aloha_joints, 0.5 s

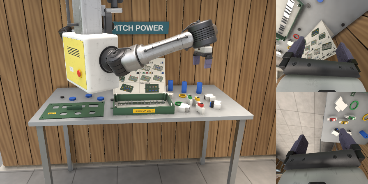R joints 124 50 -120 97 111 -85 56, 534 -313 342, 0 0 -100, 27 96 0, 94. L joints 144 80 -123 133 110 -100 52, 327 367 353, 0 0 -100, 0 100 0, 94. Torso joints 361. Base. Camera -517 -1106 614, 57 75 -33, 80 -60 0
[2.512, 1.401, -2.143, 2.317, 1.922, -1.738, 0.902, 1.00, 2.159, 0.865, -2.092, 1.687, 1.931, -1.485, 0.984, 1.00, 0.361, 0.000, 0.000, 0.000]

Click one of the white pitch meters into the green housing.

[2.512, 1.401, -2.143, 2.317, 1.921, -1.737, 0.902, 1.00, 1.951, 0.714, -2.173, 1.709, 1.829, -1.202, 1.535, 1.00, 0.361, 0.000, 0.000, 0.000]
